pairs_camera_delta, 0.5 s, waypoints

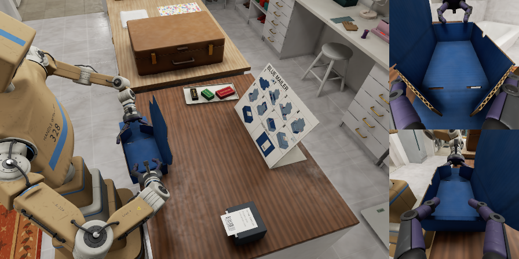R -205 141 1101, -33 -38 86, 94 -26 24, 57, tips 0 -37 147, 0 36 147. L -268 44 1263, 33 90 -29, -93 26 -24, 126, tips 0 96 132, 0 -96 133. Base. Camera 1865, 1 -67 -75

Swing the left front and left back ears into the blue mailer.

R: position x=-23 y=-27 z=+70 rotation rx=-20.1 ry=+5.8 rz=-5.5 grip=-16 thumb thumb_x=+0 thumb_y=+9 thumb_z=-1 index index_x=+0 index_y=-11 index_z=-2 | L: position x=-15 y=-29 z=+22 rotation rx=+0.1 ry=+0.6 rz=+0.1 thumb thumb_x=+0 thumb_y=-7 thumb_z=+5 index index_x=+0 index_y=+5 index_z=+2 | base forward=+0 left=+0 turn_left=+0.0
